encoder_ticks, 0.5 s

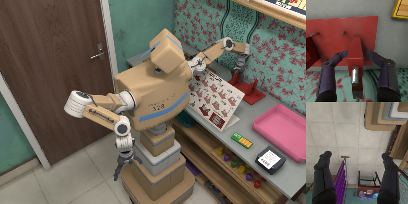R joints -14 134 16 133 -56 27 64, 274 -383 229, 0 0 -100, 0 100 0, 126, tips 0 -74 146, 0 74 147. L joints 55 104 -105 49 -51 38 47, 14 780 64, 1 0 -100, -100 2 -1, 41, tips 0 29 146, 0 -29 147. Torso joints 505. Base. Camera 899 -677 1345, -58 42 -69, 60 80 -2
1894,3572,2231,3562,1410,2357,2773,126,0,-74,146,0,74,147,2675,3226,849,2608,1466,2477,2586,41,0,29,146,0,-29,147,505,0,0,2048

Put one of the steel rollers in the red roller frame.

1894,3572,2231,3562,1409,2357,2773,126,0,-74,146,0,74,147,2501,3306,1103,2627,1319,2489,2483,41,0,29,146,0,-29,147,505,0,0,2048
